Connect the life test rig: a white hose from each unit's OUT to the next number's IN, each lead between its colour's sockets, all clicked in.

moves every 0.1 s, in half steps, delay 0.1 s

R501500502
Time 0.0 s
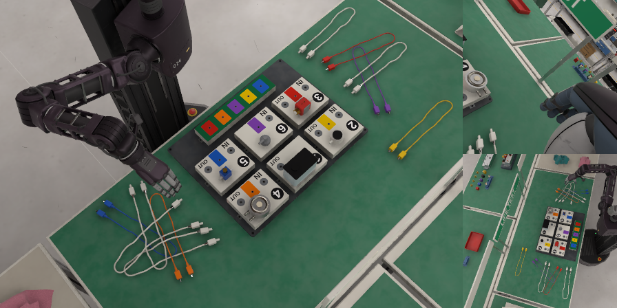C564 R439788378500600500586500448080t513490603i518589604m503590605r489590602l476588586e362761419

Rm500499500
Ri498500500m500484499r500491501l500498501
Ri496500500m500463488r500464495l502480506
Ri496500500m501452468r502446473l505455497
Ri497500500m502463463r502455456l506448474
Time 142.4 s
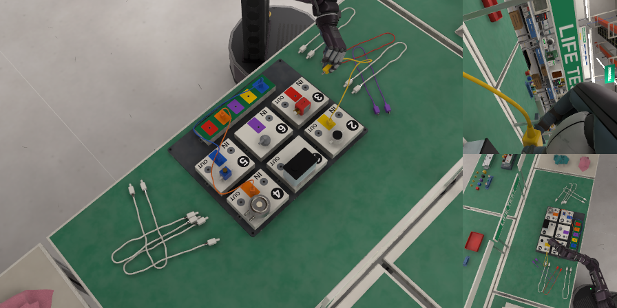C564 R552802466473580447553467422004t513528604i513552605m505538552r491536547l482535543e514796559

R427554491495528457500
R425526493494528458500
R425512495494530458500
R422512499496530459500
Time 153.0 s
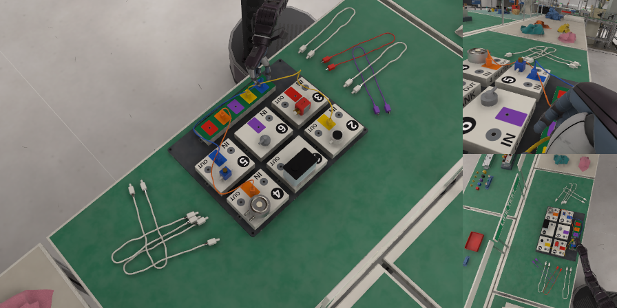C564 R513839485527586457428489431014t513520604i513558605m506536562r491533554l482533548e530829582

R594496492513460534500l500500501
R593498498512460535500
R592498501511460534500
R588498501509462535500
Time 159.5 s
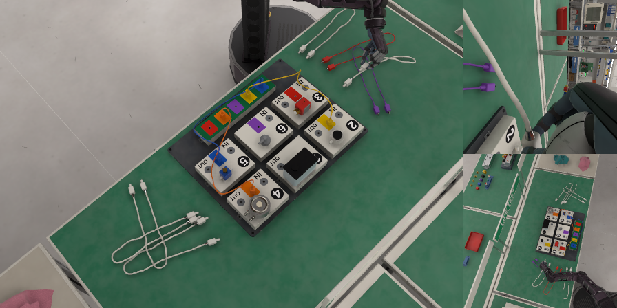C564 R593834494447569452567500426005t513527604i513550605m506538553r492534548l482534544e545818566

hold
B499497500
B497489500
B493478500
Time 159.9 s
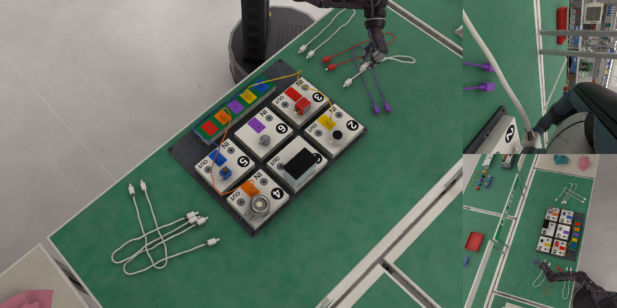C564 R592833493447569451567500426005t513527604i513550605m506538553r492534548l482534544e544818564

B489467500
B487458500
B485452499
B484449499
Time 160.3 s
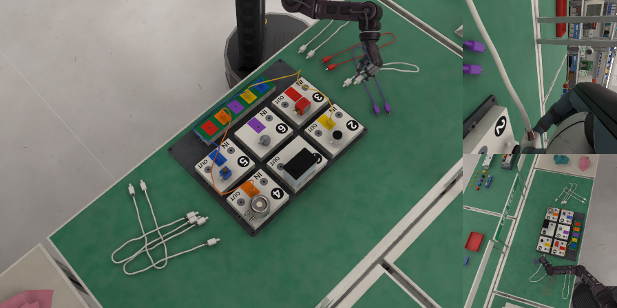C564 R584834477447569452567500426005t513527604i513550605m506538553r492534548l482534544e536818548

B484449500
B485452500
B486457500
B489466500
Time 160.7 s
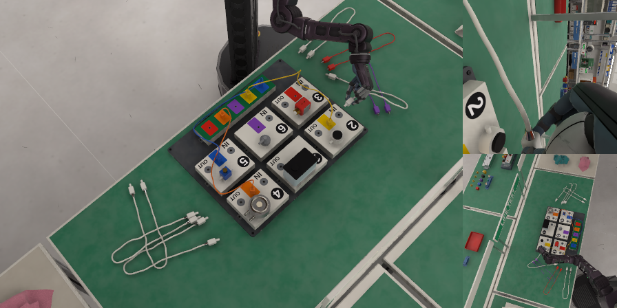C564 R575834457447570452567500426005t513527604i513550605m506538553r492534548l482534544e527818529

B493476500
B497488500
hold
hold
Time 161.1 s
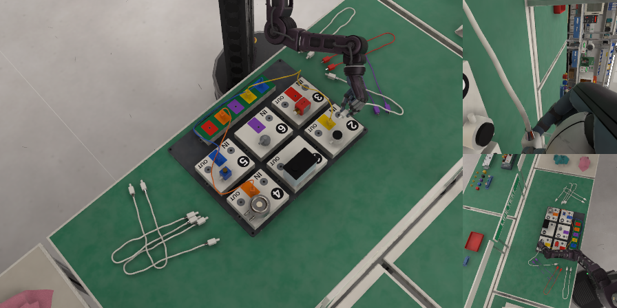C564 R572834451447569452567500426005t513527604i513550605m506538553r492534548l482534544e524818523

hold
hold
hold
hold
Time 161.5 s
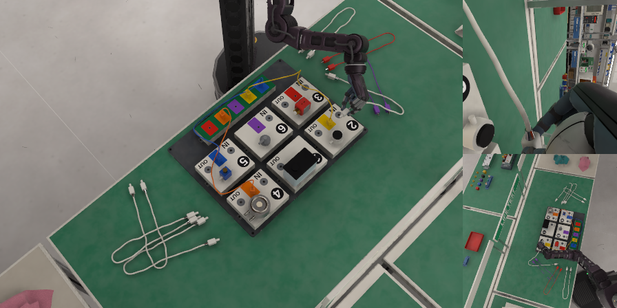C564 R572834451447569452567500426005t513527604i513550605m506538553r492534548l482534544e524818523

hold
hold
R499494498501502497500
R493490490500506493500
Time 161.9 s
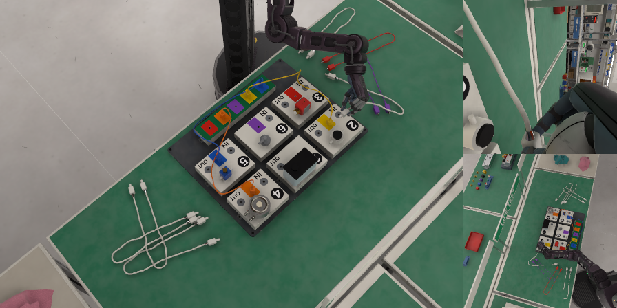C564 R572833451447569452567500426005t513527604i513550605m506538553r492534548l482534544e524818523

R479488473498516479500
R467488455498524465500
R457490447497530456500
R454494449497532456500
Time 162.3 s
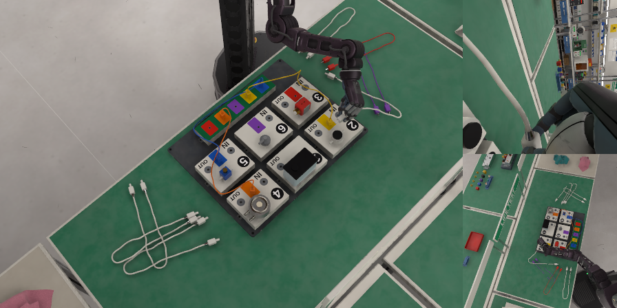C564 R566832442457580459553486416005t513527604i513550605m506538553r492534548l482534544e525818522

R450496451497532456500
R450496454497532456500
R449496460497530456500
R445496462496532455500
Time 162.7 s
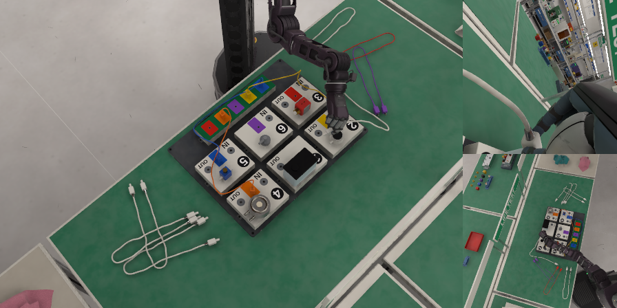C564 R556831432477591467524473407005t513527604i513550605m506538553r492534548l482534544e526818522

R445498465497532456500
R444498468497532456500
R444498470497532456500
R443498476495532457500
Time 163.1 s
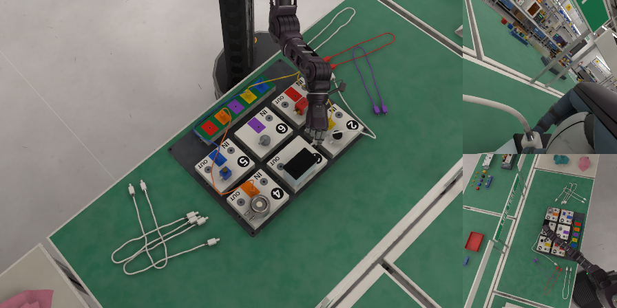C564 R547832425498595469496469405005t513527604i513550605m506538553r492534548l482534544e526817522

R443498480496532459500
R443498483498532458500
R445498486498532458500
R447500490497534456500
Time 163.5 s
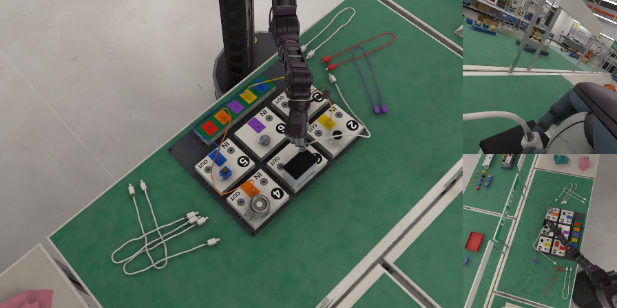C564 R534831419523591465461476411005t512527604i513550605m506538553r492534548l482534544e527816521

R449504493495534457500
R450514497496534459500
R452540501498534458500t503511497r500501499l500501499
R457566505498532461500
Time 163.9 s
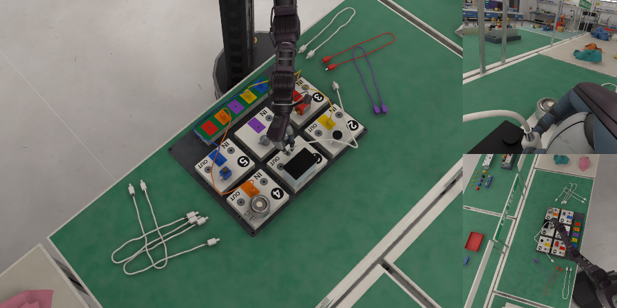C564 R523835417541580456435492425005t512527604i513550605m506538553r492534548l482534543e528816521

R472580505498522472500
R486574505498512487500
R495546503499506496500
R499514503r499501500
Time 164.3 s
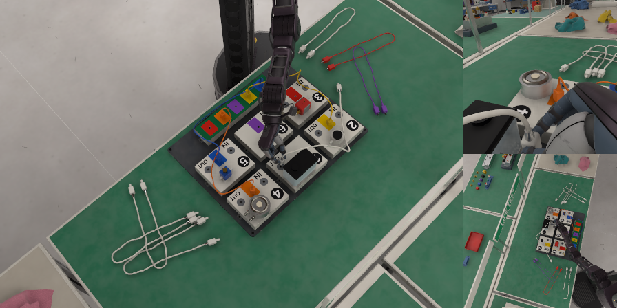C564 R519850418546573450426501433005t513527604i513550605m506538553r492535547l482535543e528818523

hold
hold
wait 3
R502496503
hold
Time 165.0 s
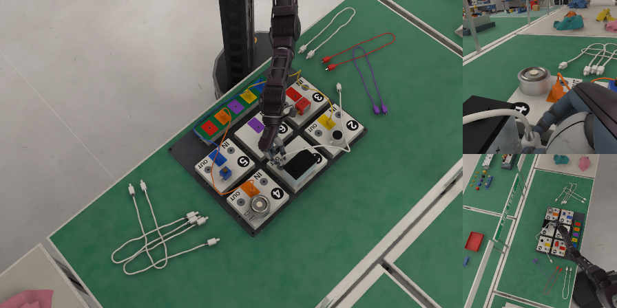C564 R519850418546573450426501433005t513527604i513550605m506538553r491535547l482535543e528818523

hold
hold
R499504503497500492500
R497510502497500485500
R498514504497500488500
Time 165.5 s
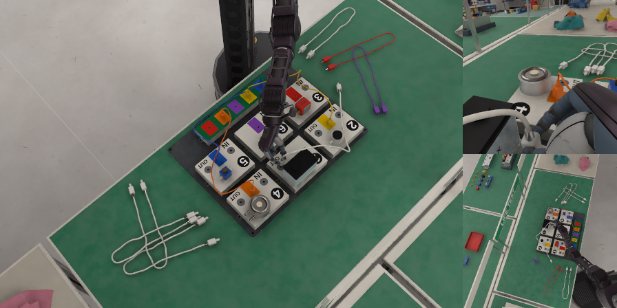C564 R519850418548572450426502433005t513527604i513550605m506538553r491535547l482535543e528818523

R499512503
R502510503
R501506502
R501506502
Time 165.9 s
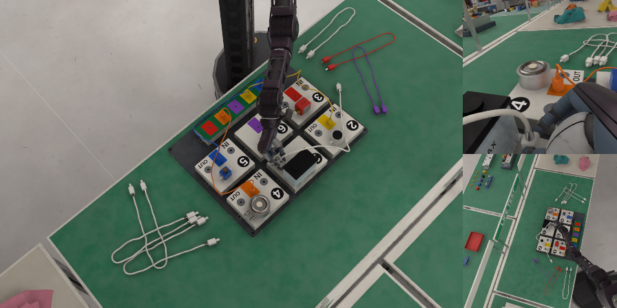C564 R519853418551569449426505433005t513527604i513550605m506538553r491535547l482535543e526818523

R502508503
hold
hold
hold
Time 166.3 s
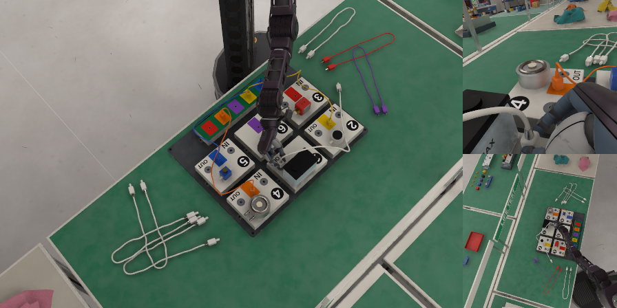C564 R519854418551568448426505433005t514527604i514550605m506538553r491535547l482535543e526818523

Rt501517494i503484493
Rt501519493i503482492
R504510502t501520493i503481492
R505516504r500501499
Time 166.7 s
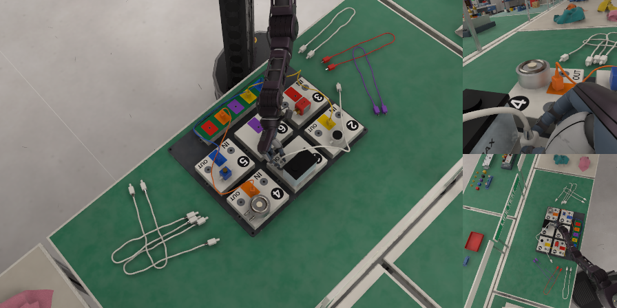C564 R519854418551568448426505433004t515527604i515550605m506538553r491535547l482535543e526818523

R503522505t501520492
R506528506
R507530503
R508532504
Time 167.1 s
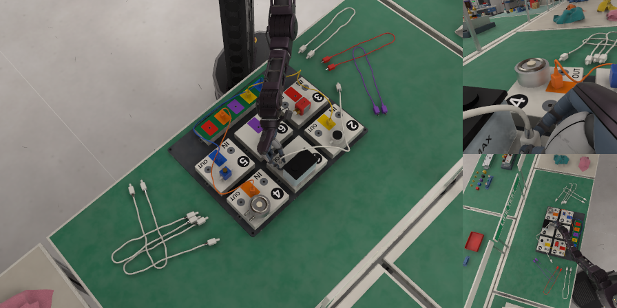C564 R519855418551568447426504433004t516527604i513550605m506538553r491536547l482535543e526818523

R508530504t496519493
Rt496519493
hold
hold
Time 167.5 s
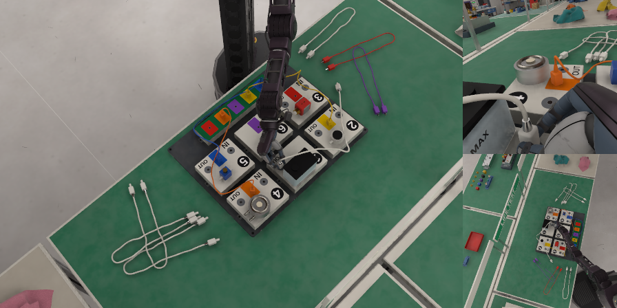C564 R519857418551568447426504433003t519528604i514550605m506538553r491536547l482535543e525817522

R510520508
R511518509
R511522509
R510526508
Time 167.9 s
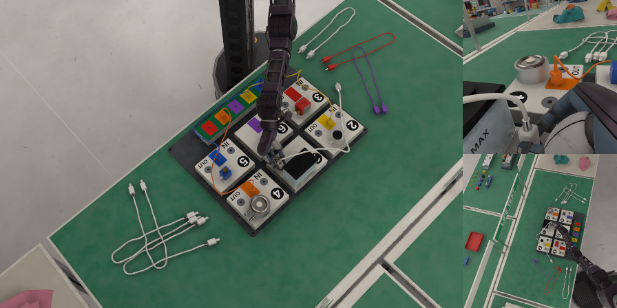C564 R519857418551568447426504433003t519529604i514551605m506538553r491536547l482535543e526818523

hold
hold
hold
R505510504t498509497i502489496
R502500503t499500500i500499500
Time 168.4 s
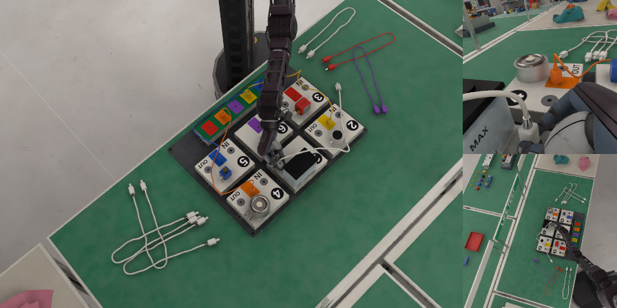C564 R519858418551568447426504433003t519529603i514551605m506538553r491536547l482535543e525818523

R501498502t500498500i500502500
R502494503t500497500i499503500
R502474499
R501454497
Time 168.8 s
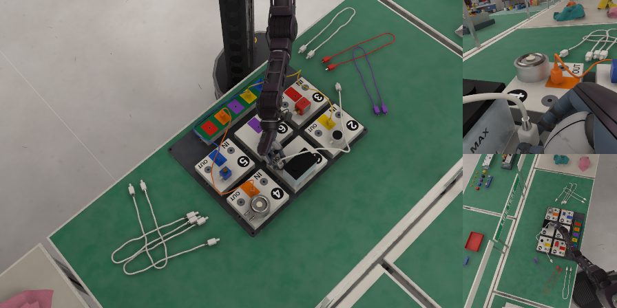C564 R519857418551569449426505433007t519525604i513554605m506538553r491536547l482535543e526818523

R499462498
Rt500501500r500500501
Rt497500500i500501500m500499504l501498502
Rt495499501m500500505r500498505l500499504
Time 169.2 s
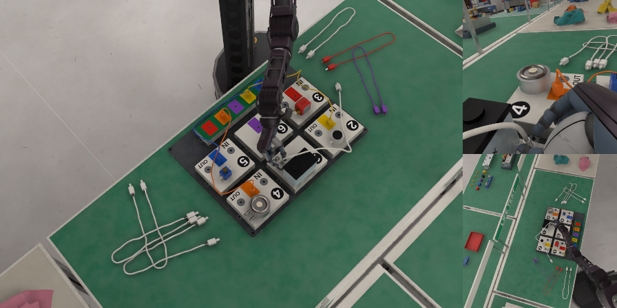C564 R519851417551569449426505433008t519525604i513555605m506538553r491536547l482535543e526818523

Rt495498501m500500506r500499503
Rt496498501m500500504r500498505l500500502
R504498502t497505500i500495500m499499505r500499505l501499504
R508496502
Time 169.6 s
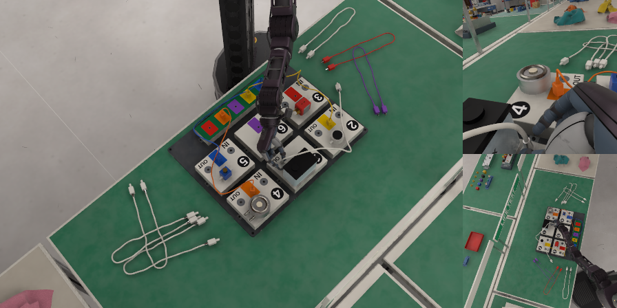C564 R519851417551569449426505433010t514523605i513556605m506537559r491534552l482533546e526818523

R510496501t499506500i500495500
Rt500505499i500495499
Rt502520492i503480492m500500498r500500499l500501499
Rt505534481i507468480m500500497r500500497l500500498
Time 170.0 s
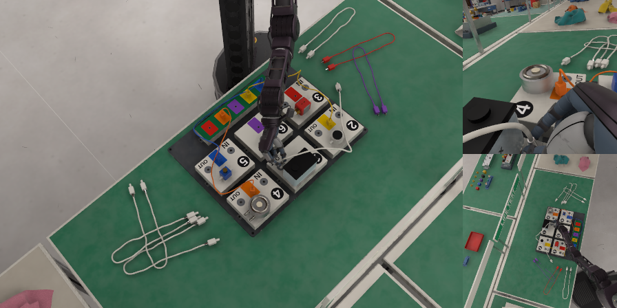C564 R520851417551569449426505433001t512529605i513550605m505536562r491534555l482532550e527818522

R501498504t504529485i505473484l501500498
R498498508t504529484i502472483m500500497l501500498
R498504508t505531482i505471481r500500498l501501498
R500510507t506530483i506471482m500500497r500500498
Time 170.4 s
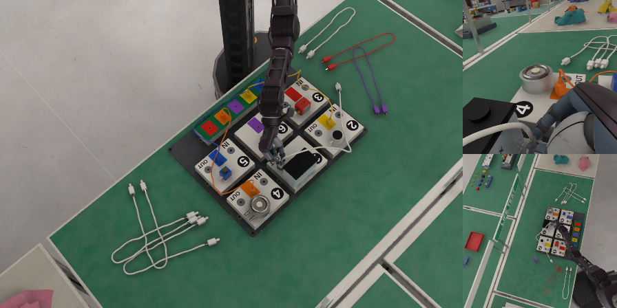C564 R520850418551569448426505433000t511532603i514546604m505536559r492534553l483533547e527818523

R501514504t505527486i505474485r500500498l500500498
R502516503t505524489i504477488m501500497r500500498l500500498
R504518502t504522490i503479490r500500498
R504522502t504520492i503482492m500500498r500501498l500501498
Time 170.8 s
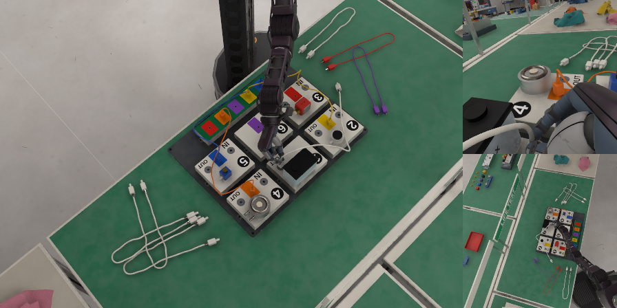C564 R519851418551568448426504433000t511532603i514546604m505536556r492534551l482533545e527818523

Rt503518493i502484493m500501498r500501498
Rt503516494i502486494
Rt503515495i502488495r500501499l500501499
Rt501513496i499489496m500501499r500501499
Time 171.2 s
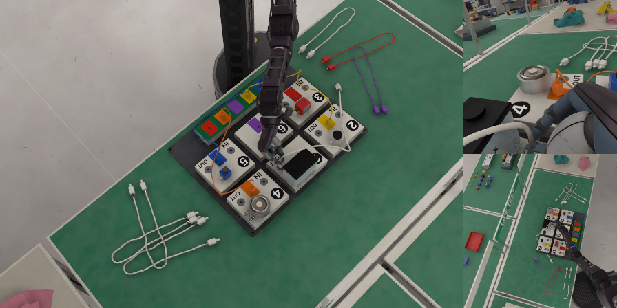C564 R519851418551568448426504433000t514531604i519546605m506537553r492535548l482534543e527818523

Rt499514495
Ri499487495r500501499
Rt500512496i501489495
Rt500509497i501491496
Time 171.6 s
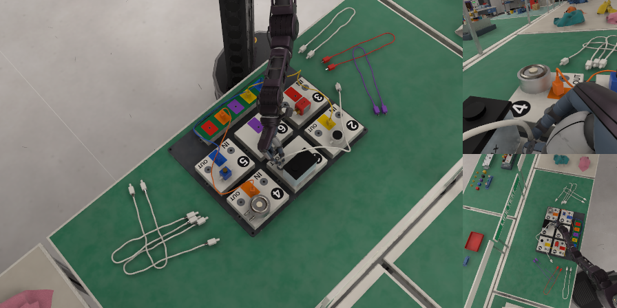C564 R519851418551568447426504433000t514532604i515547605m506538553r492535547l482535543e527818523

R507518503t499507497i499493497
R507520503t499509497i500491497
R507522503t500514495i501485495m500500501l500500501
R506526506t501522490i503478489r500500501
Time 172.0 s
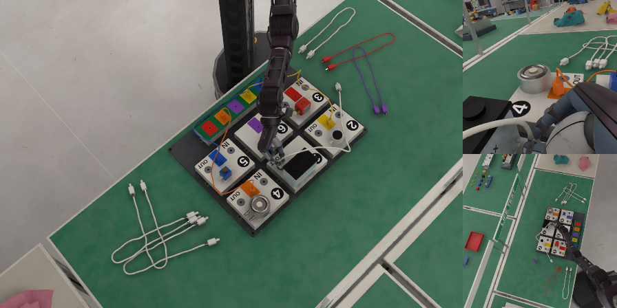C564 R519851418551568447426504433000t514531604i515547605m506538553r492536547l482535543e526818523

R508528504t502526488i504475487
R508530504t501522490i503479489r499500500
Rt500519492i502482491m500500499l500500499
Rt500516494i502484493
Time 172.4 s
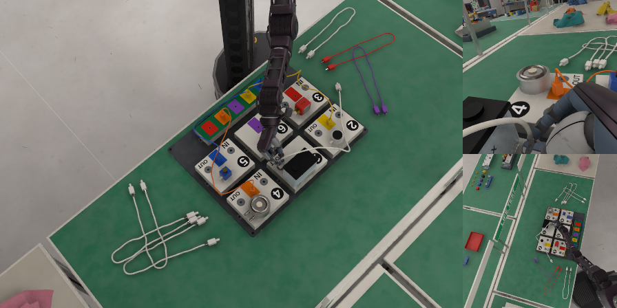C564 R519852418551567447426503433000t516532604i515547605m506538553r491536548l481535543e526818523

Rt499514495i501486494
R509528503
hold
hold
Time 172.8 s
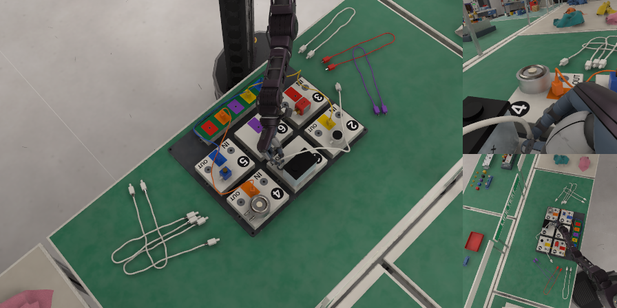C564 R519852418551567447426503433000t516532604i515547605m506538553r491536547l481535543e526818523

R511526505
R512524507
R512522507
R513522505
hold
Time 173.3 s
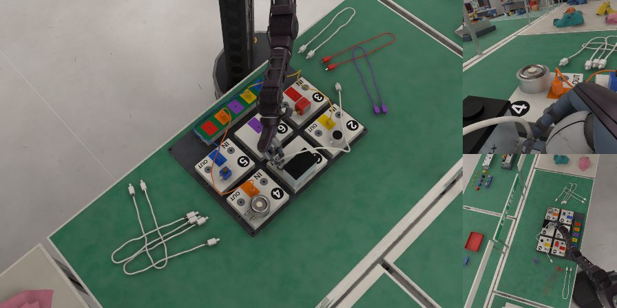C564 R519852418551568447426503433000t516532604i515548605m506538553r491536547l481535543e527818523

R512522507
R509524506
R511528505
R511532505
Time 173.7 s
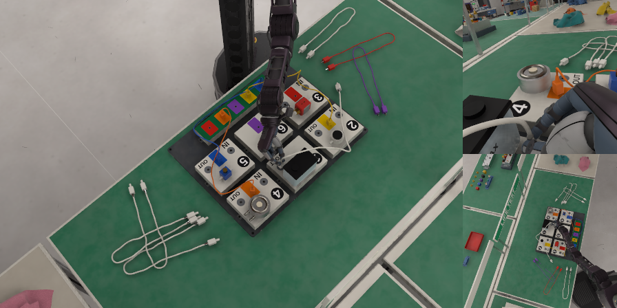C564 R519852418551568447426503433000t515532604i515548605m506538553r491536547l481535543e527818523

R511534505
R511534505507498500500
hold
hold
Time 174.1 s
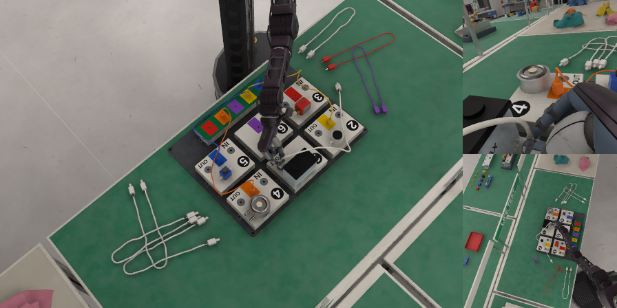C564 R519852418551567446426503433000t516532604i515548605m506538553r491536547l481535543e526818523

R512536507
hold
R513538505
R511534505
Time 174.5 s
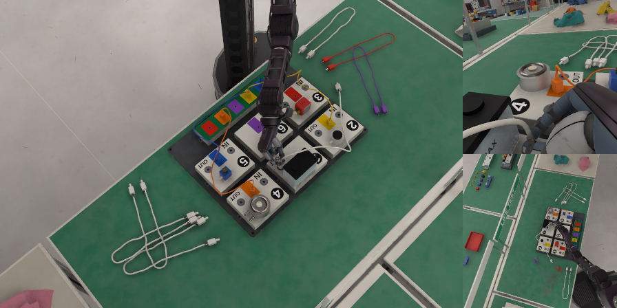C564 R519853418551568447426503433000t515532604i515548605m506538553r491536547l481535543e526819523

hold
R511536505t499515494i501484493
hold
Rt499516494
hold
Ri501483493
R511532505t500513495i501487495
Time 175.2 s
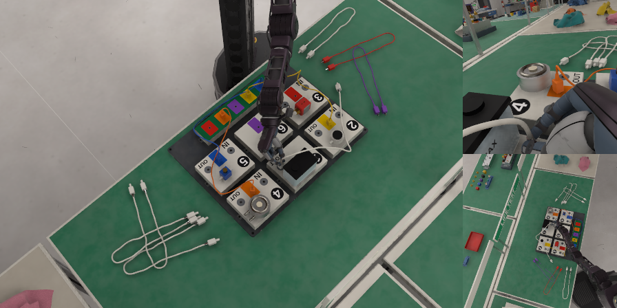C564 R519853418551567446426503433000t515532604i515548605m506538553r491536547l481535543e526818523

R508518502t499504499i499496499
R508500497t498498500i498501500
R505494497t498496500i499503500
R501490502t500495500i499505500
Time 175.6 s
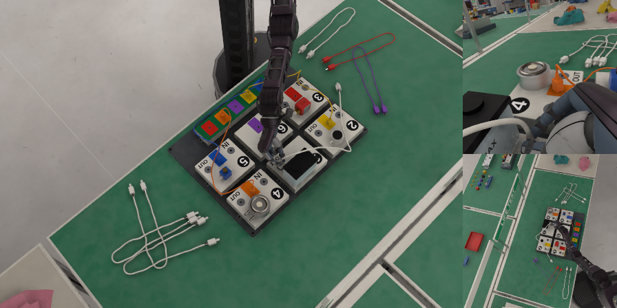C564 R519853418551569448426505433000t515530604i516548605m506538553r491536547l481535543e527818523

R492478513t499489500i499512500m500499504r500500501l501499503
R480464528i498509500m500498506r500498505l500499503
R466448540t498493500i498506500m500499507r500499504l501498505
R463434545500494500500t499498500m500500505l500500503
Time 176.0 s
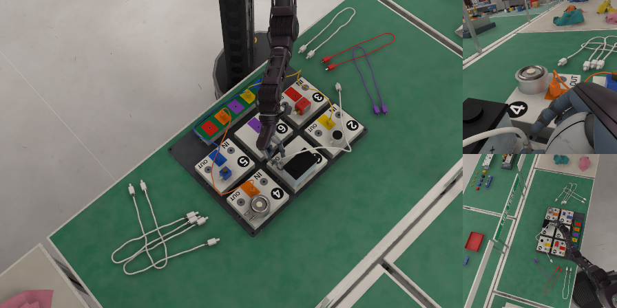C564 R516847421551569449426505433014t514520604i514559605m506536557r491535550l481534545e526822526

R483420543501474504500t499500500i499500500m500500504r501499503l500500503
R510416537501454509500i499500500l500500501
R532440536499444510500r500499503l500500501
R541468540497440509500r500500502l501499502e451498506
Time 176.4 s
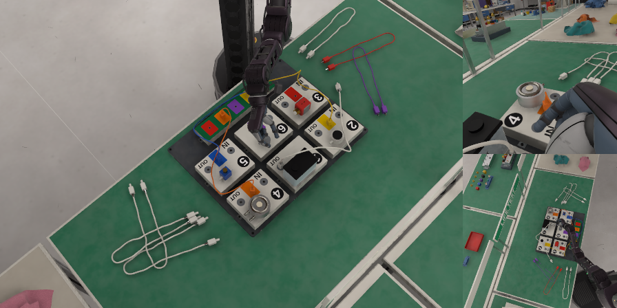C564 R514833429557571458439503421015t513520604i513559605m506536561r492534553l481534548e520823528

R549486544497440509500e438500515
R552494549497440509500l501500501e422496521
R557500556497440509500e416490523
R560500556494440509500e423484518
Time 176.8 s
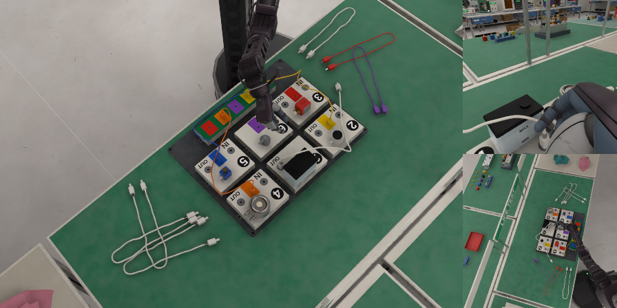C564 R523829439564575483477498403015t513520604i513559605m506536562r492534555l482533550e507823531

R565500560493440507500e428476515
R567500563493442504500e436470509
R568502565493442504500e448466501
R571500566492440506500e469474494
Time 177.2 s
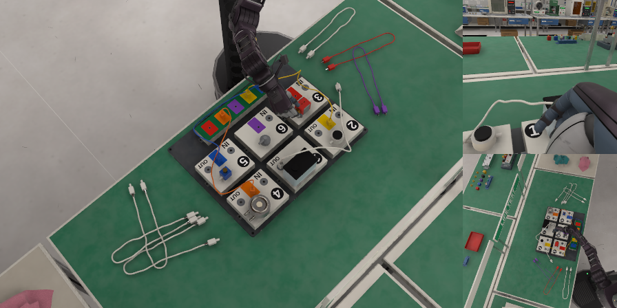C564 R538829454561579509525492403015t513520604i513559605m506536562r492534555l482533550e490817535

R571500566491440504500e479474487
R571500566491442501500e483470482
R570500564491442501500e493472476
R570498564490440499500e502472470
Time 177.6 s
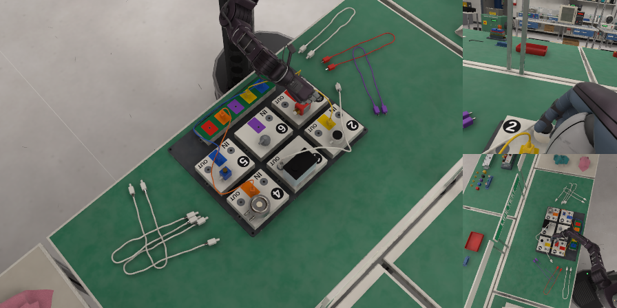C564 R551829469550582528563487423015t513520604i513559605m506536562r492534555l482533550e486812532

R567498561490440499500e508470466
R562504557489442498500e513466462
R559532552491444497500e528482467
R555564550491442497500e543492467
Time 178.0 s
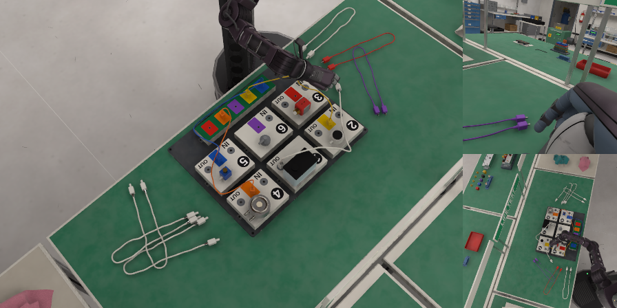C564 R563829481538584539587483453015t513520604i513559605m506536562r492534555l482533550e487807526

R548592542492444496500e551496465
R541604535491448494500e560498464
R528596524492460496500e561504473
R517578515493470497500e558508483
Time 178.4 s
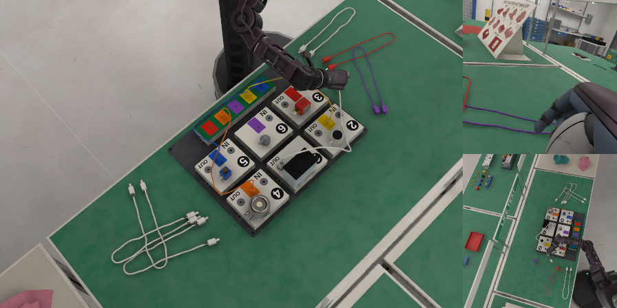C564 R573850491522586547597477497015t513520604i513559605m506536562r492534555l482533550e501806518

R507544510496484498500e535504491
hold
hold
hold
